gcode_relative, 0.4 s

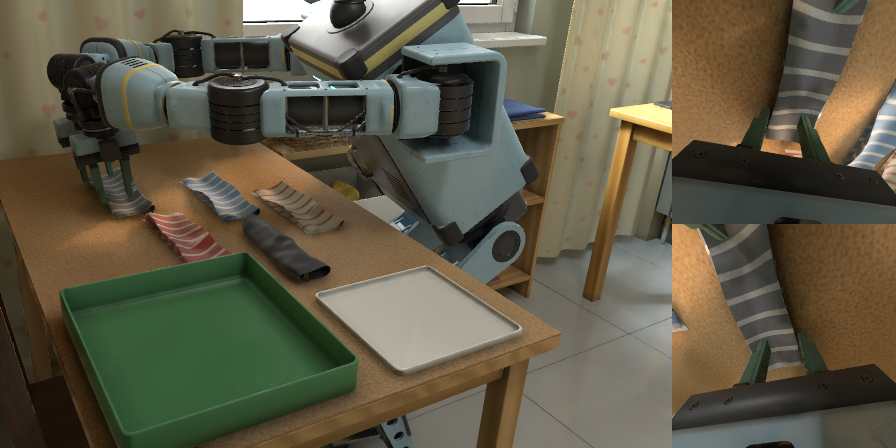R 616 -181 31, -12 -1 -99, 98 15 -12, 40. L 593 -53 33, -12 -1 -99, -98 -16 12, 40. Base. Camera 679 1203 506, -37 -84 -40, -92 38 5

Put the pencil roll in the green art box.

T1 G91 G1 X6.2 Y0.7 Z3.2 A0.2 B-2.7 C-0.2 S57.1
T2 G91 G1 X6.2 Y0.6 Z2.6 A0.3 B-2.5 C-0.1 S57.4
